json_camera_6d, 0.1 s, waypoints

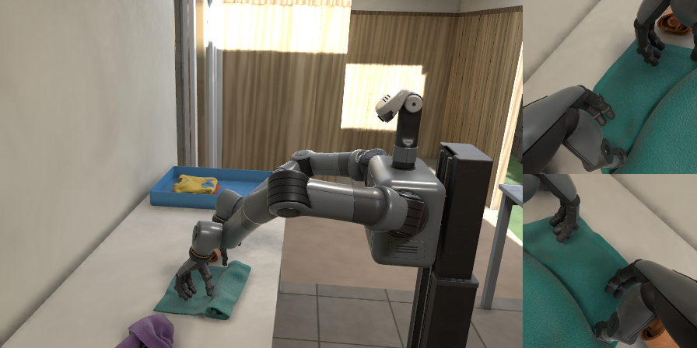R -157 305 1537, 25 94 23, -97 26 -1, 49, tips 17 15 124, 27 80 125, 6 81 125, -16 80 121. L -185 355 1376, 25 94 24, 86 -10 -50, 49, tips 17 -14 123, 27 -79 125, 6 -79 124, -15 -79 121. Base. Camera 1605, 3 -95 -30
{"right": {"position": [-0.157, 0.305, 1.537], "rotation": [0.065, 0.217, -0.974, -0.965, 0.262, -0.006], "gripper": 0.049, "thumb": [0.017, 0.015, 0.124], "index": [0.027, 0.080, 0.125], "middle": [0.006, 0.081, 0.125], "ring": [-0.016, 0.080, 0.121]}, "left": {"position": [-0.185, 0.355, 1.376], "rotation": [0.442, -0.328, 0.835, 0.861, -0.104, -0.497], "gripper": 0.049, "thumb": [0.017, -0.014, 0.123], "index": [0.027, -0.079, 0.125], "middle": [0.006, -0.079, 0.124], "ring": [-0.015, -0.079, 0.121]}, "base": [0.000, 0.000, 0.000]}

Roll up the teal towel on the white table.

{"right": {"position": [-0.149, 0.301, 1.536], "rotation": [0.056, 0.193, -0.980, -0.937, 0.348, 0.015], "gripper": 0.048, "thumb": [0.017, 0.016, 0.123], "index": [0.027, 0.078, 0.125], "middle": [0.006, 0.082, 0.124], "ring": [-0.016, 0.079, 0.121]}, "left": {"position": [-0.177, 0.352, 1.373], "rotation": [0.433, -0.357, 0.827, 0.828, -0.205, -0.522], "gripper": 0.044, "thumb": [0.017, -0.018, 0.123], "index": [0.027, -0.078, 0.125], "middle": [0.006, -0.078, 0.124], "ring": [-0.015, -0.078, 0.121]}, "base": [0.000, 0.000, 0.000]}
